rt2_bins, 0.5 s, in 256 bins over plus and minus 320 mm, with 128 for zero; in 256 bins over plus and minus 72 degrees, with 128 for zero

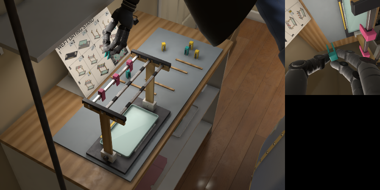R 872 -140 365, 23 56 -79, -86 50 10, 5, tips 0 -16 176, 15 17 178, -15 6 176. Base. Camera 248 908 1318, 29 -64 -71, -91 -41 0

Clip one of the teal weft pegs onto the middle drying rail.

0 83 132 142 125 147 132 255 128 128 128 128 128 128 128 128 128 128 128 128
